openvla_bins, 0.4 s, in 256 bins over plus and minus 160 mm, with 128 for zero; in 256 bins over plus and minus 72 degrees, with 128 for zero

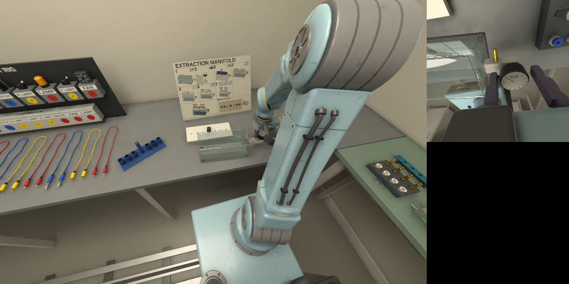R 195 -31 661, 0 62 79, 97 -21 16, 52. Base. Head -15 52. Camera 608, 0 -62 -79

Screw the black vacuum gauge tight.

137 137 121 128 81 68 183 128 128 128 128 128
